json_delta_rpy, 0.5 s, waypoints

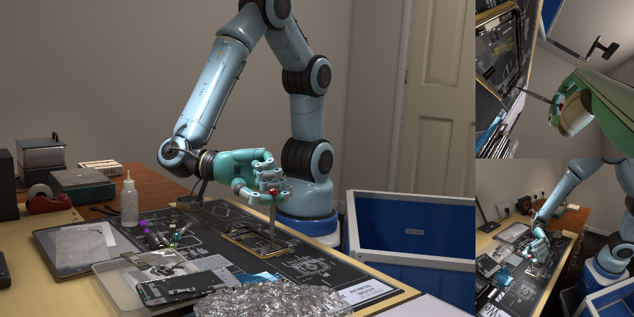R 276 512 111, -58 80 -15, -81 -58 6, 0, tips 22 45 128, 23 64 130, 8 53 75, -12 51 67, -26 49 61. Camera 180 1314 361, 21 -96 -21, -98 -21 2

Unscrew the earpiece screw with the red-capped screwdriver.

{"arm": {"position": {"x": 19.2, "y": 2.7, "z": 9.3}, "rotation": {"roll": 0.2, "pitch": 0.4, "yaw": -18.6}, "thumb": {"thumb_x": 3.1, "thumb_y": 13.9, "thumb_z": -6.7}, "index": {"index_x": 1.9, "index_y": -14.1, "index_z": -9.3}, "middle": {"middle_x": 0.0, "middle_y": -0.5, "middle_z": 0.4}, "ring": {"ring_x": -0.1, "ring_y": 0.2, "ring_z": -0.4}, "little": {"little_x": 0.9, "little_y": -0.9, "little_z": 0.4}}}
